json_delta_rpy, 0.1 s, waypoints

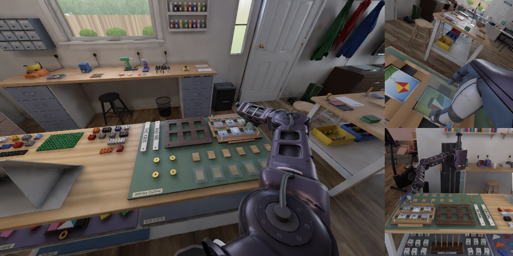R 364 -717 67, 21 -21 -95, -50 -86 8, 36, tips 13 5 105, 13 70 105, 5 36 58, -9 35 51, -18 34 46. Base. Camera 116 -57 567, 59 -48 -65, -63 -77 0

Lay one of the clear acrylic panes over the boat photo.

{"arm": {"position": {"x": 0.0, "y": 0.3, "z": -20.0}, "grip": 0.26, "thumb": {"thumb_x": -0.7, "thumb_y": 3.5, "thumb_z": 0.1}, "index": {"index_x": 0.4, "index_y": -3.3, "index_z": 0.0}, "middle": {"middle_x": 0.0, "middle_y": 0.0, "middle_z": 0.1}, "ring": {"ring_x": 0.3, "ring_y": -0.3, "ring_z": 0.4}, "little": {"little_x": 0.4, "little_y": -0.5, "little_z": 0.5}}, "base": {"forward": -0.1, "left": 0.1, "turn_left": 0.0}}
